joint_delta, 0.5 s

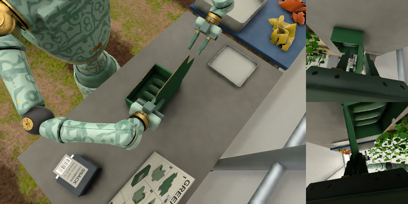R joints 67 33 -57 74 139 -78 133, 575 -76 183, -1 88 -47, -100 -2 0, 9. L joints 90 52 -93 75 158 -78 114, 554 226 165, -2 -75 -67, 100 -8 5, 38. Torso joints 297. Base. Camera 700 -296 813, -21 30 -93, 81 59 1

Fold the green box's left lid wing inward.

R500500499502496503500496 L373344749262520372550500 B500500500
